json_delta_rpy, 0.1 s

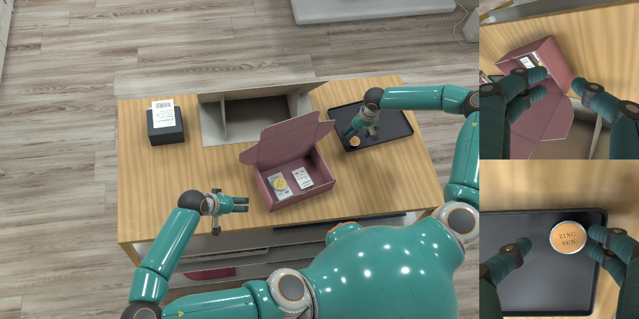R 505 -290 851, 0 -1 -100, 8 100 -1, 60, tips 0 -39 145, 12 38 147, -12 38 147. L 374 230 1001, 15 -55 -82, 53 75 -40, 26, tips 0 22 145, 12 -21 147, -12 -21 147. Base. Camera -84 418 2203, 43 -19 -88, -38 -93 1

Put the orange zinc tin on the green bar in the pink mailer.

{"right": {"position": {"x": 0.1, "y": -1.8, "z": -3.4}, "grip": 0.48}}
